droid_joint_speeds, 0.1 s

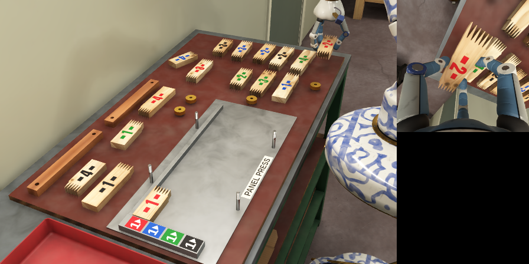R joints 38 39 -24 93 19 52 -71, 349 -412 99, 0 0 -100, 100 4 0, 54, tips 0 -36 147, 29 18 146, -29 18 146. Torso joints 560. Base. Camera 100 963 722, 38 -72 -58, -90 -44 -3

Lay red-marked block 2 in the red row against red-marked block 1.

[-0.28, -0.22, -0.01, 0.41, -0.04, -0.20, 0.19, 0.73, 0.000, 0.000, 0.000, 0.000, 0.000, 0.000, 0.000, 0.000, 0.000, 0.001, 0.000, 0.000, 0.00]
